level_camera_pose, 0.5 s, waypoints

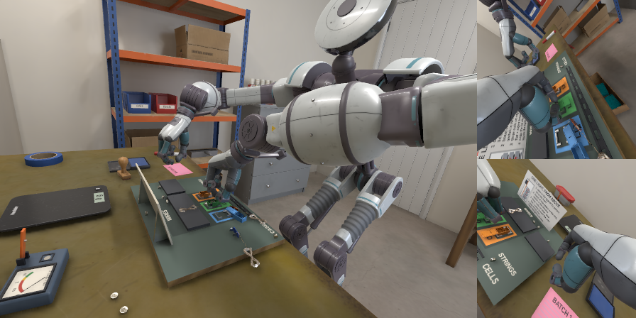R -204 285 771, 0 100 0, -54 0 -84, 3, tips 24 41 133, 27 75 136, 9 54 93. L -41 323 602, -22 97 -13, 62 3 -78, 0, tips 24 -45 133, 27 -70 135, 8 -55 80. Base. Camera 357, 3 31 95, 100 -9 0
R449571443500600500446500416003t500500500i500500500m500500500 L490581401478597487562503422000t500500500i500500500m500500500 B500500500

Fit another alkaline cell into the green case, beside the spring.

Rm499500500 L490580401480597488562503422000t501494497i501506497m500499499
